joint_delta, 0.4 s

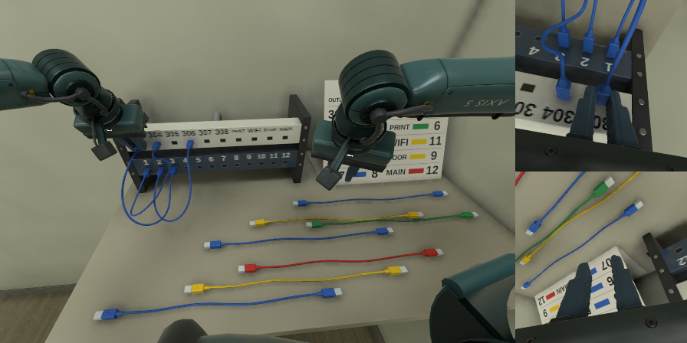R joints 127 62 -110 135 -93 96 -71, 373 -277 179, 33 -28 -90, 64 76 0, 23. L joints 113 30 -110 87 -92 61 -133, 609 118 175, 50 -11 -86, 22 98 0, 13. Torso joints 441. Base. Head -17 39. Camera 109 -25 445, 74 -23 -63, -30 -95 0

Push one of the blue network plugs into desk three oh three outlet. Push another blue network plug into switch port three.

R498500499496498498497500 L492490502478497492491494 B500500500
